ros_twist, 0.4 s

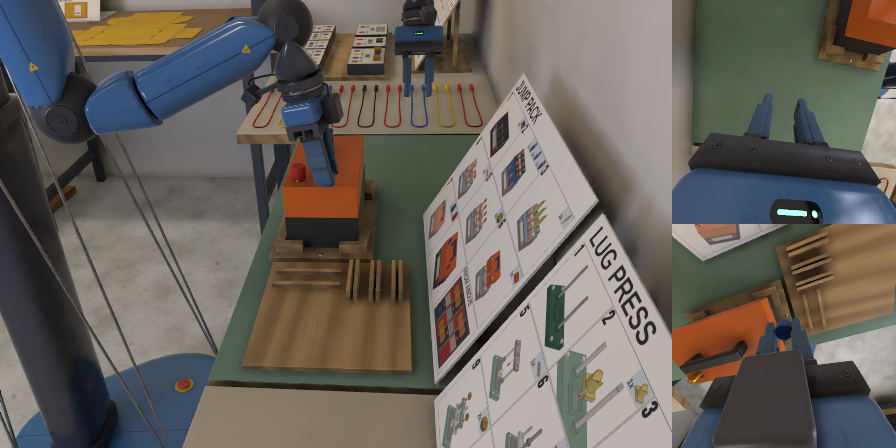R 489 -178 160, 20 -5 -98, -22 -97 1, 23. L 674 184 159, -4 -40 -91, -99 10 0, 32. Base. Camera 513 -1028 570, -1 86 -51, 100 -1 -4

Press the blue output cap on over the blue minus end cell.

right_twist: {linear: {x: -0.031, y: 0.208, z: 0.084}, angular: {x: 0.00, y: 0.00, z: 0.11}}
right_gripper: {position: 0.011}
left_twist: {linear: {x: 0.000, y: 0.000, z: 0.000}, angular: {x: 0.00, y: 0.00, z: 0.00}}
left_gripper: {position: 0.032}
cmd_vel: {linear: {x: 0.000, y: 0.000}, angular: {z: 0.000}}
